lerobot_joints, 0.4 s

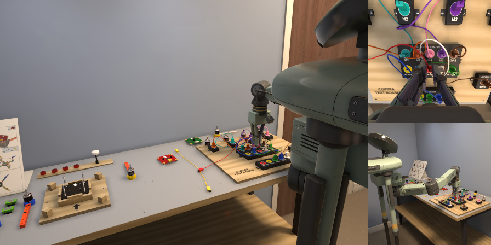R joints 72 99 -79 96 -80 98 -154, 710 -202 74, 2 0 -100, -1 -100 0, 12. Torso joints 592. Base. Camera -170 516 539, 88 -35 -31, -39 -92 -5
{"j1.pos": 71.6, "j2.pos": 98.9, "j3.pos": -79.1, "j4.pos": 95.7, "j5.pos": -80.3, "j6.pos": 98.5, "j7.pos": -153.7, "grip.pos": 10, "t1.pos": 591.9, "forward.pos": 0.0, "left.pos": 0.0, "turn_left.pos": 0.0}

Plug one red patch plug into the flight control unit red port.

{"j1.pos": 77.0, "j2.pos": 97.3, "j3.pos": -77.0, "j4.pos": 103.4, "j5.pos": -83.8, "j6.pos": 92.9, "j7.pos": -151.7, "grip.pos": 6, "t1.pos": 591.9, "forward.pos": 0.0, "left.pos": 0.0, "turn_left.pos": 0.0}
